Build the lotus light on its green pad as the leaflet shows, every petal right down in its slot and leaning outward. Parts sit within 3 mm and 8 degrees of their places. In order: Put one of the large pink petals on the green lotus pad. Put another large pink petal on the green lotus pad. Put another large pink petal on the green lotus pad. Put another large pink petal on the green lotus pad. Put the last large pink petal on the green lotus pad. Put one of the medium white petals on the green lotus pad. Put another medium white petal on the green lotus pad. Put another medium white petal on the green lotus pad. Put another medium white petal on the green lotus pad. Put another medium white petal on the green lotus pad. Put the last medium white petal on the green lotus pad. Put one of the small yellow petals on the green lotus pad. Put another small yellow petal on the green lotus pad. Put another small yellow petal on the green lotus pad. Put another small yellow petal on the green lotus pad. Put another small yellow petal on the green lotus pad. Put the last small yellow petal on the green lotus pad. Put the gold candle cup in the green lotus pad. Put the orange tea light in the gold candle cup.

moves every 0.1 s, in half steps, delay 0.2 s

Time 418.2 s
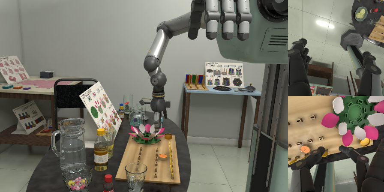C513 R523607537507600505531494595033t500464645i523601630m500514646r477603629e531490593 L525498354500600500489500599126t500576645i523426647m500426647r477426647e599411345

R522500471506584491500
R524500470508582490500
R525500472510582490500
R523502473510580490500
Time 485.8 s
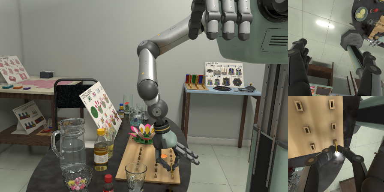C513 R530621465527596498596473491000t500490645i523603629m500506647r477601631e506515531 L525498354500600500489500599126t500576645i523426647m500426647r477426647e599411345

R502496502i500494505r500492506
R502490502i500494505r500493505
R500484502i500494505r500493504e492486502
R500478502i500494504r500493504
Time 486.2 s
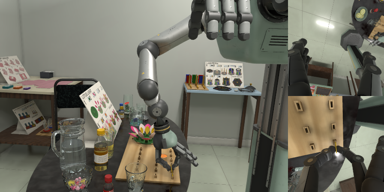C513 R530621465527596498596473491000t500490645i523596635m500505647r477593637e506515531 L525498354500600500489500599126t500576645i523426647m500426647r477426647e599411345

R500468508498496500500r500493504
R498458521498490500500r500493504
R493452542498480502500
R486446568497466505500
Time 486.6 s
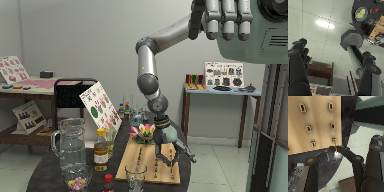C513 R530615466526596498596473493000t500490645i523586642m500505647r477585642e505512532 L525498354500600500489500599126t500576645i523426647m500426647r477426647e599411345

R479452594497452507500r500497501
R473466614497440507500
R471480625497434507500
R470492627499434506500r500498501e512450577
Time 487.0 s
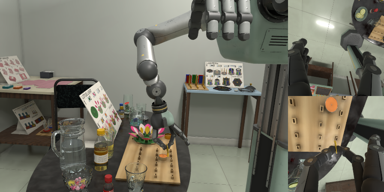C513 R526605483522597503595478522000t500490645i523584643m500505647r477580644e502503543 L525498354500600500489500599126t500576645i523426647m500426647r477426647e599411345

R470498627501432504500
R470498627503432503500
R472498627502432502500
R470500629504432501500
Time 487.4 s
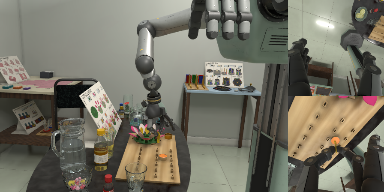C513 R519603510515598511573482566000t500490645i523584643m500505647r477578645e505492561 L525498354500600500489500599126t500576645i523426647m500426647r477426647e599411345

R471504623506436499500e548486572
R475512612506440499500e555504568
R479526594506450499500e548514551
R485538565506464499500
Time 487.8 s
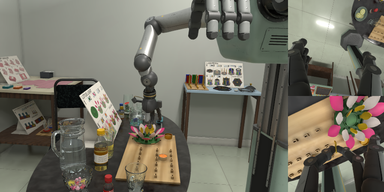C513 R512604537507598519533480592000t500490645i523584643m500505647r477577645e514486578 L525498354500600500489500599126t500576645i523426647m500426647r477426647e599411345

R490540539504478499500
R497534517502490500500
R501524504
R502514500
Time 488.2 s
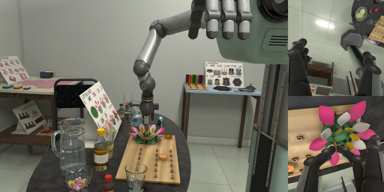C513 R509612550503597523511477597000t500490645i523584643m500505647r477577645e521489585 L525498355500600500489500599126t500576645i523426647m500426647r477426647e599411345

R502506500
hold
hold
hold
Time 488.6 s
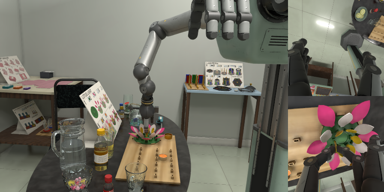C513 R509615551503597523510477597000t500490645i523584643m500505647r477577645e521491584 L525498354500600500489500599126t500576645i523426647m500426647r477426647e599411345

hold
hold
R502498498
R503498497
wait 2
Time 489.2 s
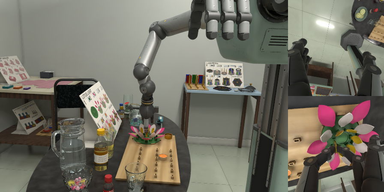C513 R509615550503597523510477597000t500490645i523584643m500505647r477577645e521491584 L525498354500600500489500599126t500576645i523426647m500426647r477426647e599411345

hold
R502504502
R502510502500502500500
R500510502
R500506500
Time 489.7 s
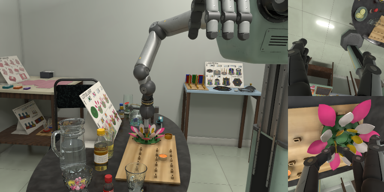C513 R509616550503597523510477597000t500490645i523584643m500505647r477577645e521491583 L525498354500600500489500599126t500576645i523426647m500426647r477426647e599411345

R502506500
hold
R502502502
hold
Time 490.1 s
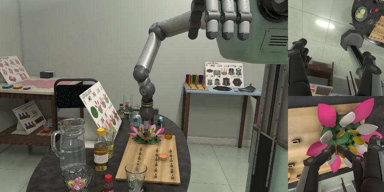C513 R509618550504597523511477597000t500490645i523584643m500505647r477577645e520493583 L525498354500600500489500599126t500576645i523426647m500426647r477426647e599411345

hold
hold
R502504500
R502508500
R502508500
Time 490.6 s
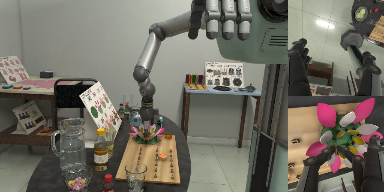C513 R509618550503597523511477597000t500490645i523584643m500505647r477577645e520493583 L525498354500600500489500599126t500576645i523426647m500426647r477426647e599411345

R502508500
hold
hold
hold
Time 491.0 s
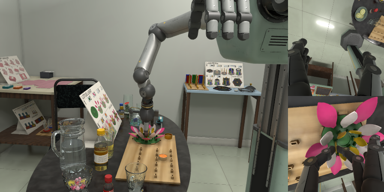C513 R509620550503597523511477597000t500490645i523584643m500505647r477577645e520494582 L525498354500600500489500599126t500576645i523426647m500426647r477426647e599411345

R502498502
R502496502
R500494500
R500492500
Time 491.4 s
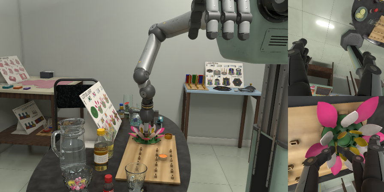C513 R509620550503597523511477597000t500490645i523584643m500505646r477577645e520494582 L525498354500600500489500599126t500576645i523426647m500426647r477426647e599411345

hold
R502496502
hold
hold
